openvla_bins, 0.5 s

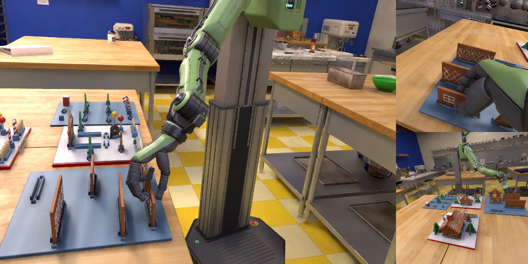R -107 140 744, 4 100 -5, -96 2 -27, 22, tips 15 29 125, 24 65 125, 7 65 125, -10 40 66. Base. Camera 471, 8 -93 -36

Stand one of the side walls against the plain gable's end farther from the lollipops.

128 128 128 128 128 128 27 128 134 127 128 125 128 128 124 128 128 128 128 128 128 128
